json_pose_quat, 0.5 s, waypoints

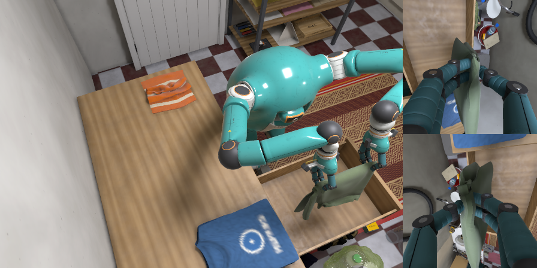R 506 -118 1111, 37 1 -93, -93 1 -37, 5, tips 0 -15 144, 12 7 147, -12 8 145. L 502 84 1104, 36 0 -93, 93 -1 36, 6, tips 0 18 146, 12 -5 146, -12 -5 147. Base. Camera 709 -621 2103, -48 16 -86, 37 93 -2
{"right": {"position": [0.506, -0.118, 1.111], "rotation": [0.137, -0.690, 0.698, -0.131], "gripper": 0.005, "thumb": [0.000, -0.015, 0.144], "index": [0.012, 0.007, 0.147], "middle": [-0.012, 0.008, 0.145]}, "left": {"position": [0.502, 0.084, 1.104], "rotation": [0.130, 0.698, 0.692, 0.130], "gripper": 0.006, "thumb": [0.000, 0.018, 0.146], "index": [0.012, -0.005, 0.146], "middle": [-0.012, -0.005, 0.147]}, "base": [0.000, 0.000, 0.000]}

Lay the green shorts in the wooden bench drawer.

{"right": {"position": [0.584, -0.109, 0.931], "rotation": [0.070, -0.700, 0.707, -0.068], "gripper": 0.000, "thumb": [0.000, 0.008, 0.132], "index": [0.012, -0.014, 0.135], "middle": [-0.012, -0.009, 0.137]}, "left": {"position": [0.579, 0.092, 0.925], "rotation": [0.061, 0.703, 0.706, 0.063], "gripper": 0.000, "thumb": [0.000, -0.010, 0.131], "index": [0.012, 0.015, 0.136], "middle": [-0.012, 0.016, 0.135]}}
